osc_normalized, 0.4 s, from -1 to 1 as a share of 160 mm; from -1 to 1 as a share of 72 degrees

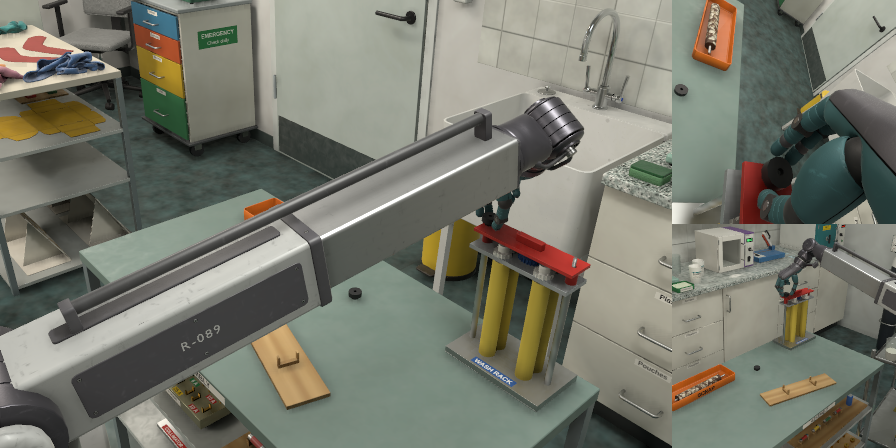R 808 234 275, 1 1 -100, 19 98 1, 32, tips 15 24 122, 24 71 123, 6 71 123, -8 31 79, -18 32 70. Base. Camera 147 -568 818, 37 79 -49, 91 -41 2

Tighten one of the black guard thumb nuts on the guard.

[0.003, 0.003, -0.003, -0.001, 0.001, -0.236, 0.86, 0.006, 0.046, -0.013, -0.003, -0.027, 0.001, 0.000, -0.022, -0.005, 0.000, -0.002, -0.016, 0.002, -0.006, -0.013, 0.000, 0.000, 0.000]
